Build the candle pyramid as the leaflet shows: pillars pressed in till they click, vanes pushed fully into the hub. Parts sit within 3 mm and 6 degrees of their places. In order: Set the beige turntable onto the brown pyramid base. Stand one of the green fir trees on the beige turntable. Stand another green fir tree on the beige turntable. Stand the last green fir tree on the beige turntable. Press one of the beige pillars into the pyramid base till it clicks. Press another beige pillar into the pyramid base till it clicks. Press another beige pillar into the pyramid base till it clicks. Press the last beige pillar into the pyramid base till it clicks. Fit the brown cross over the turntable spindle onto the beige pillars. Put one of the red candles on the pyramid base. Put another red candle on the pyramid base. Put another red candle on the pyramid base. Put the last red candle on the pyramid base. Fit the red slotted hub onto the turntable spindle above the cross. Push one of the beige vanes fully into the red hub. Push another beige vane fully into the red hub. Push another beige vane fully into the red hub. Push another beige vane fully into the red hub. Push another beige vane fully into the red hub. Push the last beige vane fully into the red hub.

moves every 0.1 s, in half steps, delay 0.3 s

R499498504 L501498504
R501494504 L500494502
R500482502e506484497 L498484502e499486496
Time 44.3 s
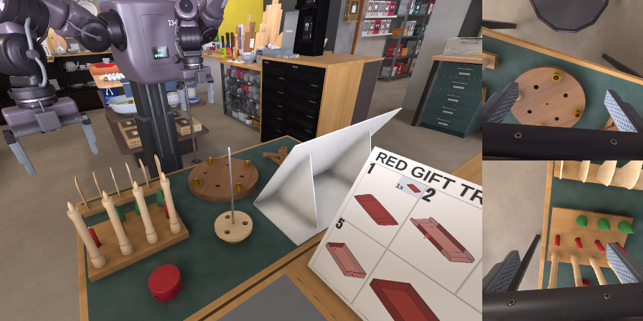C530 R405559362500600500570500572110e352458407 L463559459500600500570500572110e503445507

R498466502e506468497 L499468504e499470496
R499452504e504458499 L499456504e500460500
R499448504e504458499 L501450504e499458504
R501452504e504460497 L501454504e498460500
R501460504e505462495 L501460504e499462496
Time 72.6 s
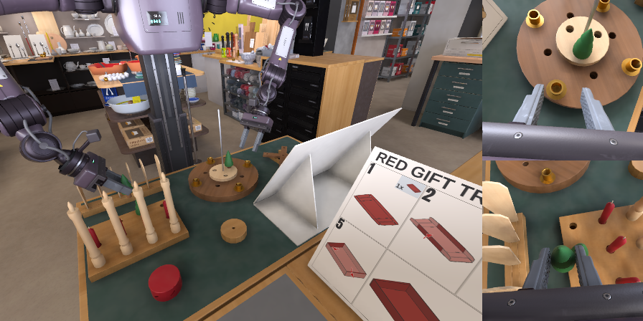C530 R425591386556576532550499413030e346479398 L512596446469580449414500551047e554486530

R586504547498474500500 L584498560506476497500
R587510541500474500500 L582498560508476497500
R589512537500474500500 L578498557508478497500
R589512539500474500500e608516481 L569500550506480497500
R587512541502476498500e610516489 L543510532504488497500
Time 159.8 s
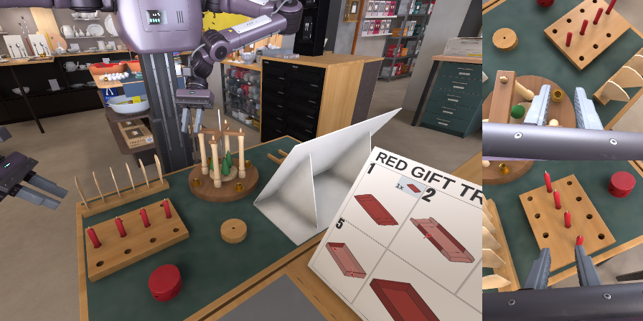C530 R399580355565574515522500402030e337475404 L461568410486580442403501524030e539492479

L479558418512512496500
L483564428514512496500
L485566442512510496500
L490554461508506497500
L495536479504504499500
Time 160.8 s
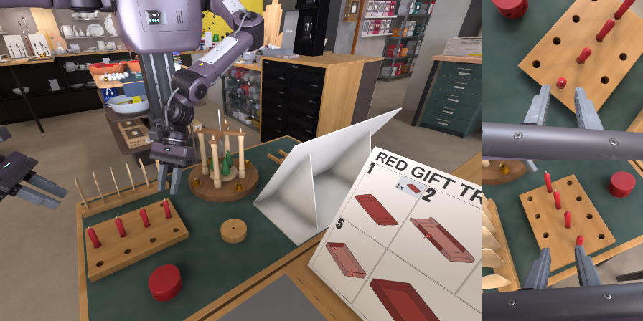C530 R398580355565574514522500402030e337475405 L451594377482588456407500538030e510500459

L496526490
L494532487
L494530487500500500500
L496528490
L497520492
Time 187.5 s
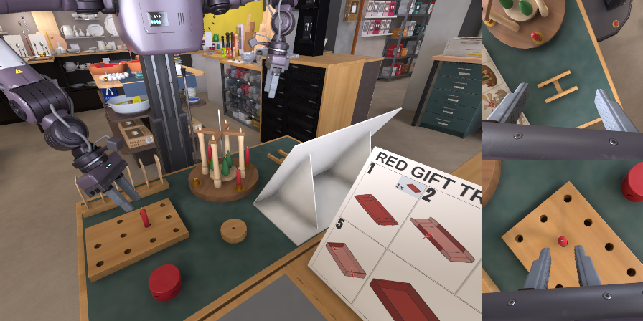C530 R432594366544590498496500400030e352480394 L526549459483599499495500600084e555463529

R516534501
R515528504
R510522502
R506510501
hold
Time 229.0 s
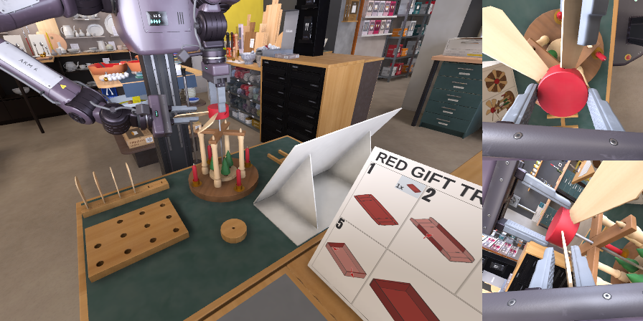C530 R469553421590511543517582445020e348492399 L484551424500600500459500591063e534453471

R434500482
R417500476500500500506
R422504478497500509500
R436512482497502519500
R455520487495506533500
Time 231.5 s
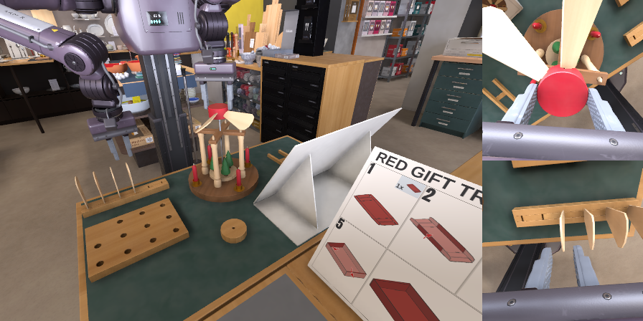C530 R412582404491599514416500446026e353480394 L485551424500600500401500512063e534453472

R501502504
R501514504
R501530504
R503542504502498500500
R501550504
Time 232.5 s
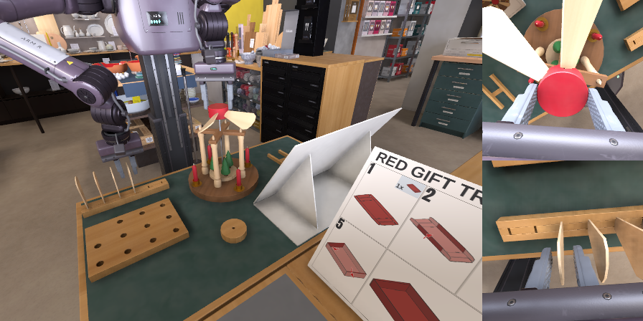C530 R412599404490598515416500445026e359487393 L485551424500600500400500510063e534453472

hold
hold
R500498502498500500474
hold
hold
hold
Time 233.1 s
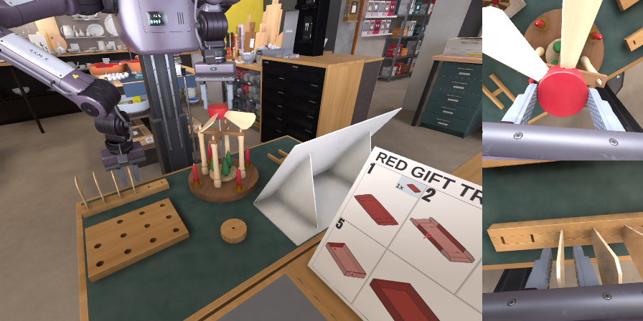C530 R412603405491598515416500445026e360489393 L485551424500600500400500510063e534453472

hold
hold
hold
hold
R500498502
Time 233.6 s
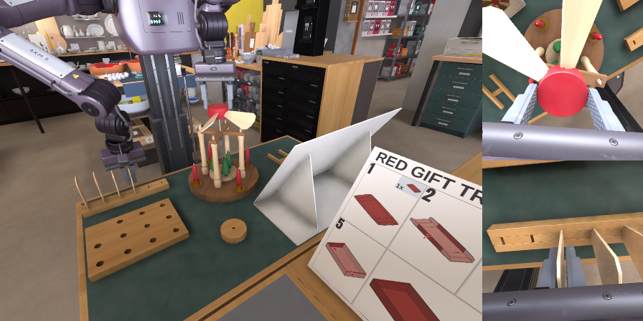C530 R412603405490599514416500445003e360489393 L485551424500600500400500510063e534453472

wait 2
R500480502
R503460504500500498500
R511450506502498490500
R524450510503496479500
R536456513505494469500
R547460515507492456500
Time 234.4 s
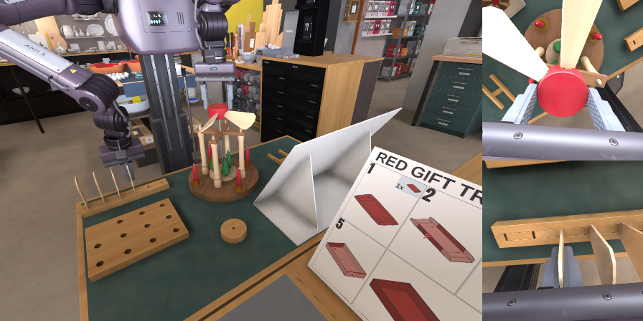C530 R412598405492599515416502445002e356486394 L485551424500600500400500510063e534453472

R551460518509492452500
R551460518508492450500
R551458518508492450500
R551458516506492450500
R549456517506492450500
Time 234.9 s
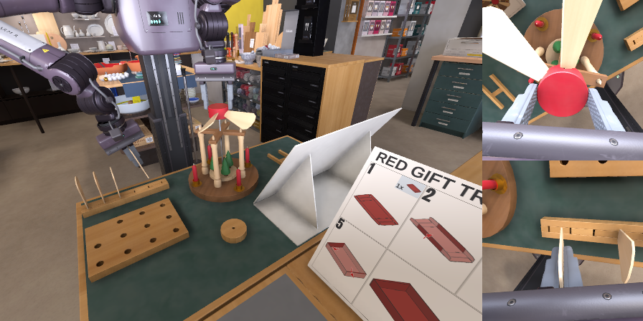C530 R423587407522596520425529441002e344482400 L485551424500600500400500510063e534453472

R549456517508492450500
R549454517508492450500
R545454517507492452500
R545452519507492452500
R545452519506492450500
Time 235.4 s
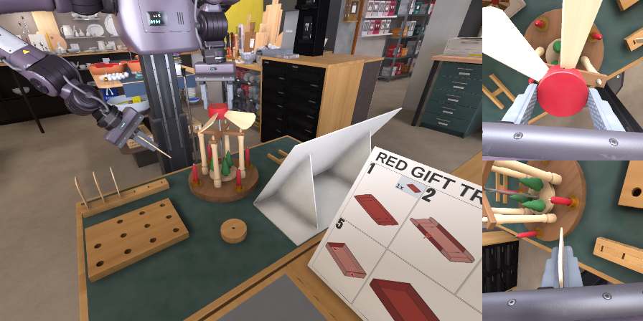C530 R438574412564571530456566439002e334480408 L485551424500600500400500510063e534453472

R543452518506492450500e520518485
R543454518509492452500
R543454518507492456500
R541460518506494461500
R539476516504498475500
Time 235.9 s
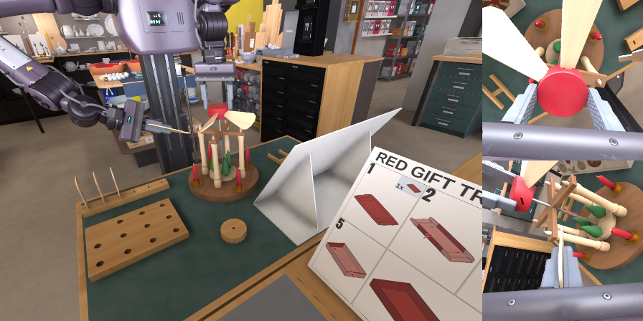C530 R450561416586533539496581442002e337484405 L485551424500600500400500510063e534453472

R535492515
R522496509500500498500
R507498505
hold
hold
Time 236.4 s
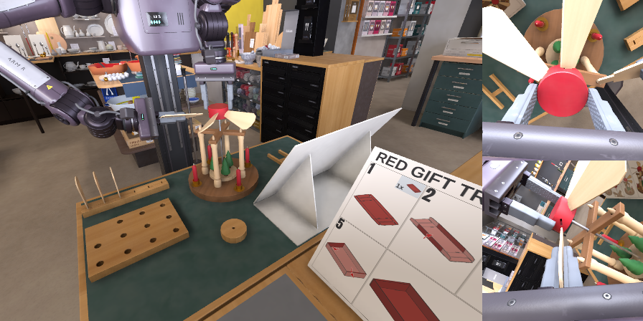C530 R461554419589510544518582445002e343490402 L485551424500600500400500510063e534453472

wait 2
R502496500
R503494495
R506494497
R509496503
R511498506
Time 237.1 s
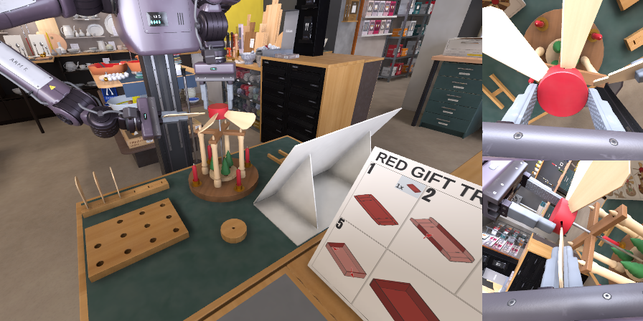C530 R461554419589510544518582445002e343490402 L485551424500600500400500510063e534453472

R511500506
R511500506
R511498506
R511498506
R511498506
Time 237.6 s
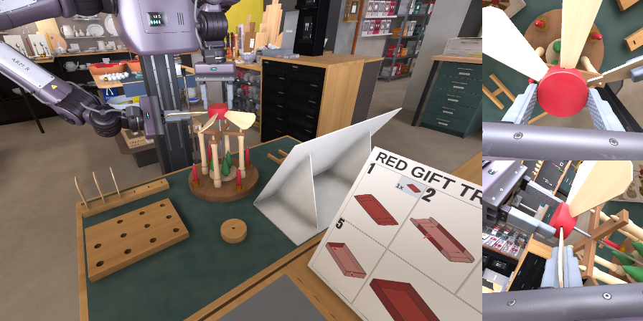C530 R464553419589510544518582445002e345491401 L485551424500600500400500510063e534453472

R511498506
R511500506
R511500506
R511498506
R511498506
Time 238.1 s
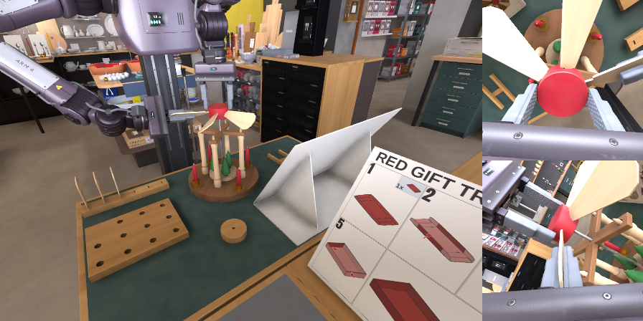C530 R467553420589510544518582445002e347492400 L485551424500600500400500510063e534453472

hold
hold
R503500504500500502518
hold
hold
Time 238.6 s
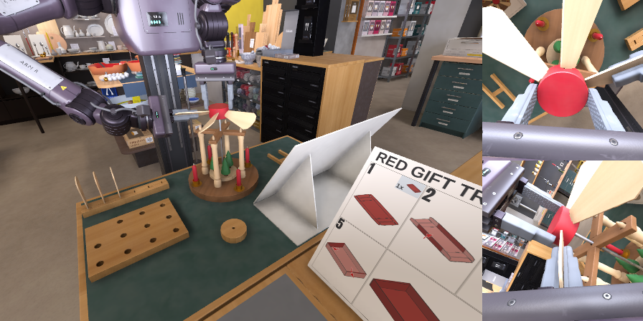C530 R469553421589510544518582445002e348493400 L485551425500600500400500510063e534453472

R503498504498500500500
hold
hold
R496500503
R483500497
R464500491
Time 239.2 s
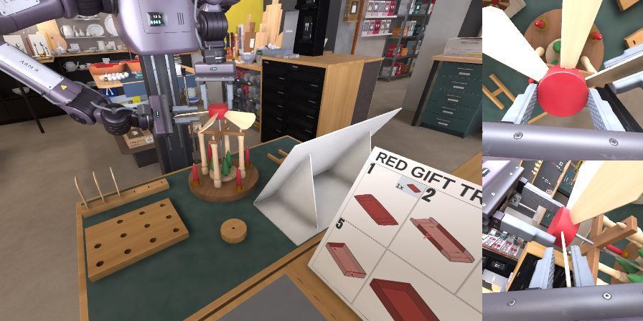C530 R469553421589510544518582445020e348493400 L485551424500600500400500510063e534453472

R439498483
R419498476500500500506
R417504474499500508500
R426512477497502519500
R442520481495506531500
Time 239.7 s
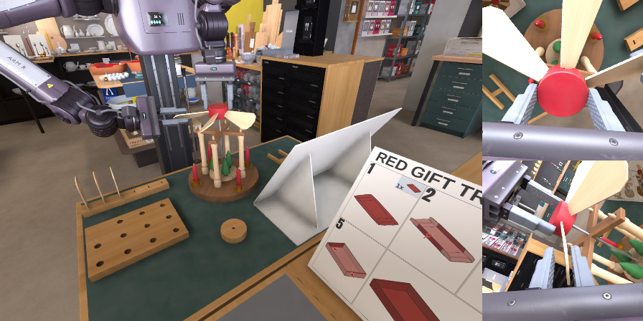C530 R456553416589511543517582445020e340488404 L485551424500600500400500510063e534453472

R455526485495508543500 L502500502500498500500
R459528486493508548500 L502500502500488500500
R457530484491508548500 L501500504498478500500
R455528485491506548500 L501500504498470500500
R453528487493506548500 L500500502500466500500
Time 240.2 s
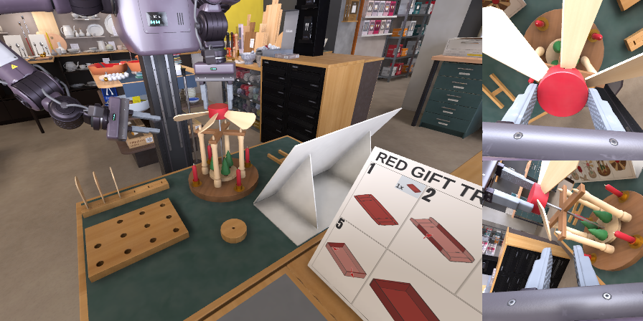C530 R440559411584540537487580441026e329478412 L485551424500600500400500506063e534454472

R453526485493508548500 L500500502500464500500e495490497
R453526485493508548500 L500500502500464500500e491478497
R453526485492508550500 L501500504500464500500
R453524485492508550500 L503500504500464500500
R453522487493508548500 L503500504500464500500
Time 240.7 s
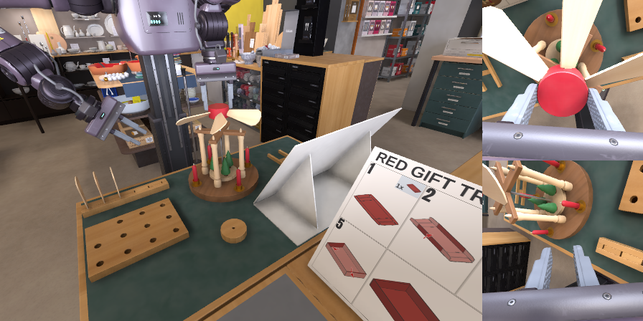C530 R428567406562573529453564439026e327475415 L485551424500600500403500477063e534454472

R451522487493508548500 L503500504500462500500
R449522486491508548500e542504457 L500500502500462500500
R451522485491508548500e551506454 L500500502500464500500e498496498
R451522485493508548500 L501500504498464500500e494484499
R454526489495508543500 L501500504498464500500
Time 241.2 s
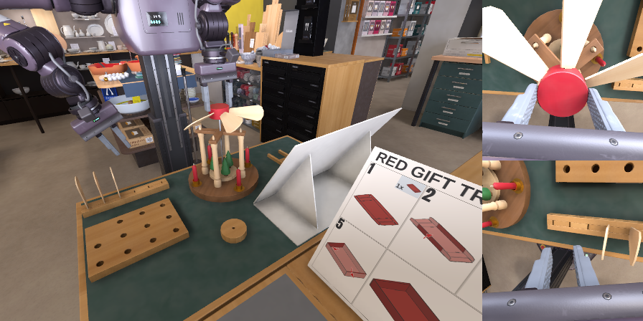C530 R412574402520596519424528442026e334476407 L485551424500600500419500441063e535455472

R473530494494506529500 L501500504500470500500
R490532502498502512500 L501500504500476500500
R496520503 L501500504500486500500
hold
R501500504
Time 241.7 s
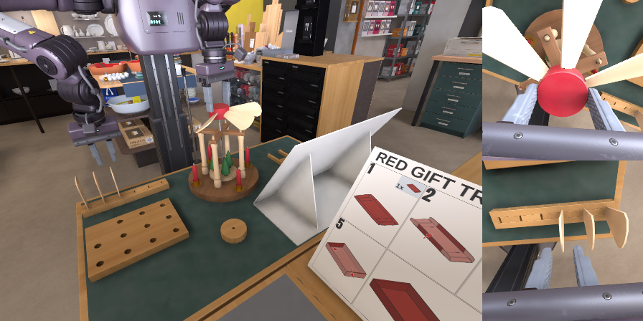C530 R403581398491599514416500446026e344479399 L485551424500600500439500421063e534453472

hold
L500500502
hold
hold
R503498504
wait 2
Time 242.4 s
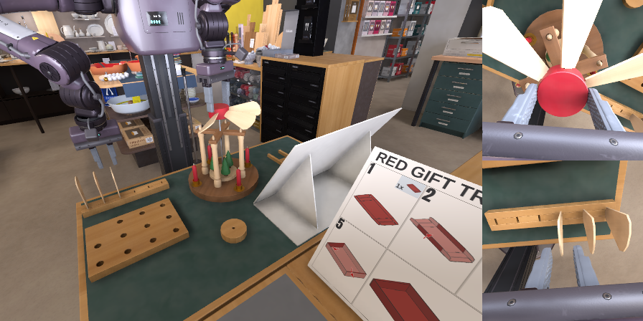C530 R403583398491599514416500445026e345480398 L485551424500600500442500418063e535454472

hold
R500514502
R500532502
R498544502
R500552502
R500554502
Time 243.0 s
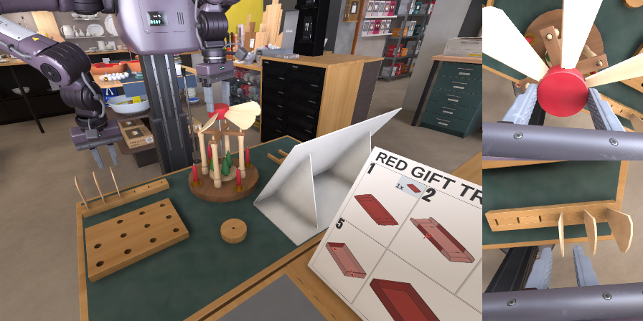C530 R403585398491598515416500446026e346481398 L485551424500600500442500418063e535454472

R500552502
R500542502
R500530502
R500514502
hold
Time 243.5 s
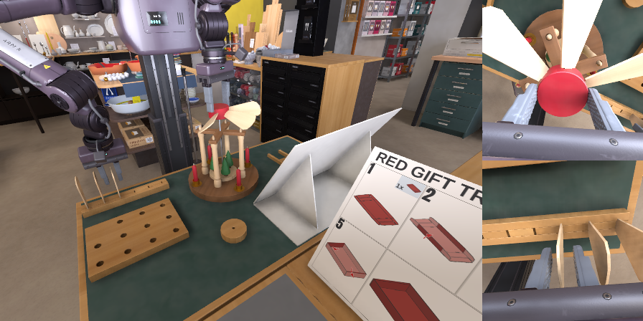C530 R403600398490598515416500445026e351487396 L485551424500600500442500418063e535454472

hold
R501498504500500502474
hold
hold
hold
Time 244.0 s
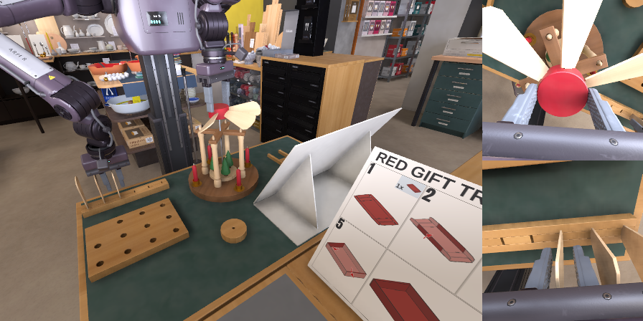C530 R402603398490598515416500446026e352488396 L485551424500600500442500418063e535454472

hold
hold
hold
hold
hold
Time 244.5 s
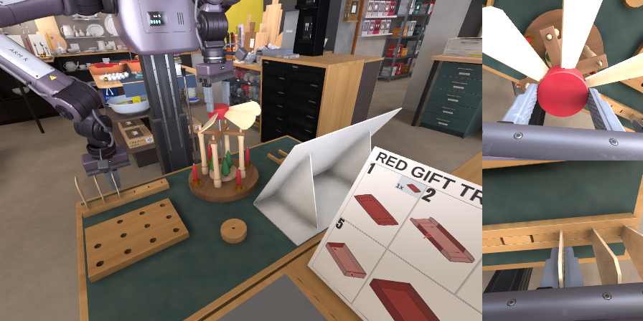C530 R403603398490598515416499445003e352488396 L485551424500600500442500418063e535454472

hold
R500480502
R502460502500500498500
R511452506500498490500
R528452512503496479500
R544456520505494467500
R556460522507492456500
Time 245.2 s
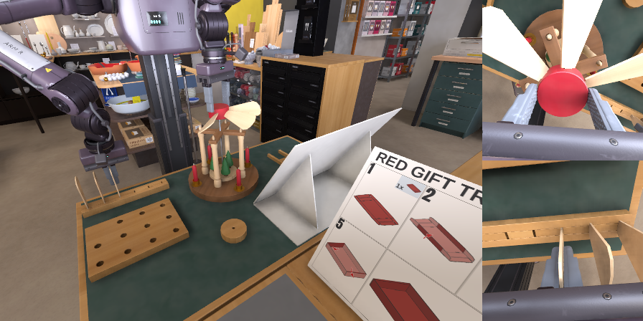C530 R404596399493599515417502445002e348485397 L485551424500600500442500418063e535454472

R560460523507492452500
R561458525508492450500
R563458525508492450500
R562458523506492450500
R561456525506490450500
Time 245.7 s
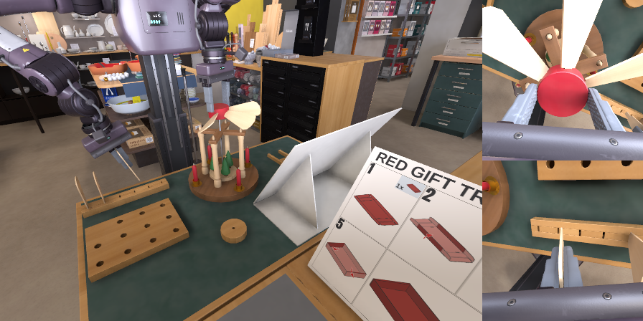C530 R418585404530593521429537441002e336480405 L485551424500600500442500418063e535454472

R558454523508492450500
R558454523509492452500
R556454524507492452500
R557454526506492450500
R555454526508492450500
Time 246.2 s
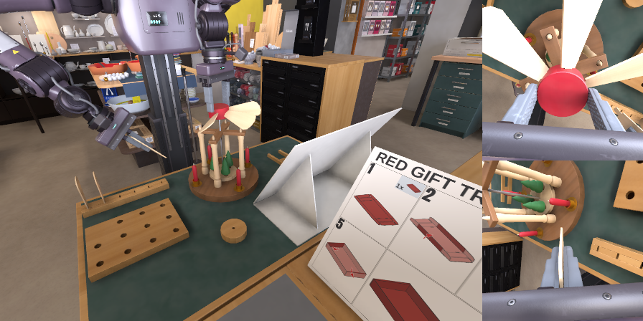C530 R435573409566568531459568439002e332479410 L485551424500600500442500418063e535454472

R555452526509492452500e525520480
R554452524507492452500
R552454522505492455500
R548462523506494463500
R544476520505496477500
